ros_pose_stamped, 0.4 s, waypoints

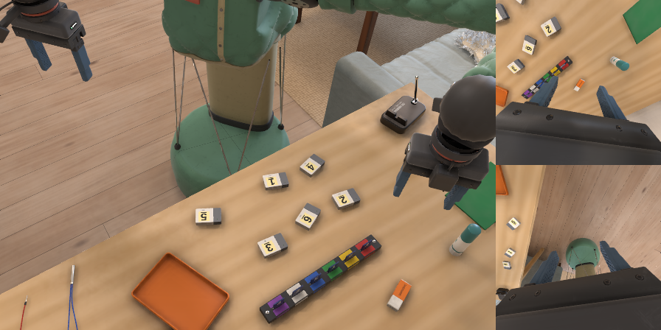R 638 -70 1084, -1 0 -100, 1 -100 0, 78. L 642 613 1006, 0 0 -100, -2 100 0, 74. Camera 1123 455 1620, -57 -19 -80, -33 94 1
right_pose: {position: {x: 0.6381, y: -0.0698, z: 1.0840}, orientation: {x: 1.000, y: 0.003, z: -0.004, w: 0.002}}
right_gripper: {position: 0.0783}
left_pose: {position: {x: 0.6422, y: 0.6129, z: 1.0058}, orientation: {x: -0.011, y: 1.000, z: 0.001, w: 0.002}}
left_gripper: {position: 0.0740}

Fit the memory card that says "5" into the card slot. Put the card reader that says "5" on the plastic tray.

right_pose: {position: {x: 0.6657, y: 0.0471, z: 1.0054}, orientation: {x: 0.995, y: 0.082, z: -0.053, w: 0.010}}
right_gripper: {position: 0.0780}
left_pose: {position: {x: 0.6929, y: 0.5595, z: 0.9653}, orientation: {x: -0.181, y: 0.982, z: 0.025, w: 0.049}}
left_gripper: {position: 0.0340}
